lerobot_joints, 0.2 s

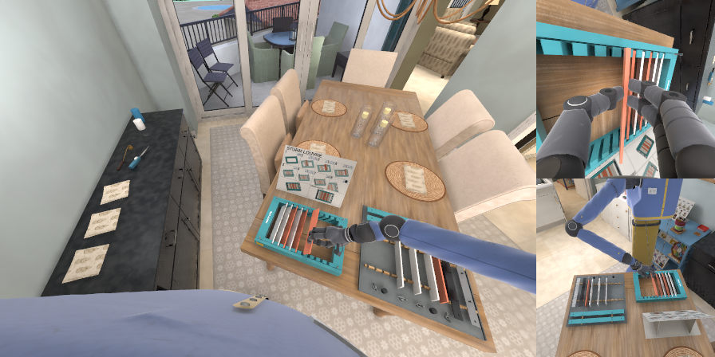R joints 60 50 -102 113 -31 -5 48, 536 -59 103, -3 64 -77, 2 77 64, 1, tips 0 -12 176, 15 11 178, -15 11 178. Torso joints 928. Base. Camera 129 19 975, 61 23 -76, 35 -94 -1
{"j1.pos": 59.8, "j2.pos": 50.0, "j3.pos": -102.5, "j4.pos": 112.8, "j5.pos": -31.1, "j6.pos": -4.9, "j7.pos": 47.5, "grip.pos": 1, "thumb_x.pos": 0.0, "thumb_y.pos": -12.5, "thumb_z.pos": 176.2, "index_x.pos": 15.2, "index_y.pos": 10.8, "index_z.pos": 177.7, "middle_x.pos": -15.2, "middle_y.pos": 11.0, "middle_z.pos": 177.8, "t1.pos": 927.8, "forward.pos": 0.0, "left.pos": 0.0, "turn_left.pos": 0.0}

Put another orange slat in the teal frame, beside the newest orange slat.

{"j1.pos": 59.2, "j2.pos": 49.4, "j3.pos": -102.5, "j4.pos": 111.9, "j5.pos": -30.7, "j6.pos": -4.9, "j7.pos": 47.1, "grip.pos": 0, "thumb_x.pos": 0.0, "thumb_y.pos": 8.7, "thumb_z.pos": 165.4, "index_x.pos": 15.2, "index_y.pos": -5.7, "index_z.pos": 170.3, "middle_x.pos": -15.2, "middle_y.pos": -5.9, "middle_z.pos": 169.9, "t1.pos": 927.7, "forward.pos": 0.0, "left.pos": -0.1, "turn_left.pos": 0.0}
